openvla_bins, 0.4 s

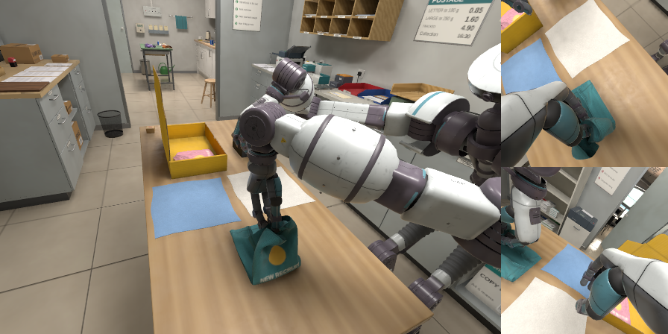R 8 -70 793, -8 86 51, -92 14 -38, 31, tips 22 32 153, 30 84 155, 6 84 155. L 56 143 582, 21 97 -13, 34 -20 -92, 0, tips 22 -49 151, 30 -69 154, 7 -68 152. Base. Camera 525, 7 -85 -52

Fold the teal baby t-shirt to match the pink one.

128 128 128 128 128 128 67 128 128 128 128 128 128 128 128 128 128 128 129 128 128 128 0 128 128 128 128 128 128 128 128 128 128 128 128
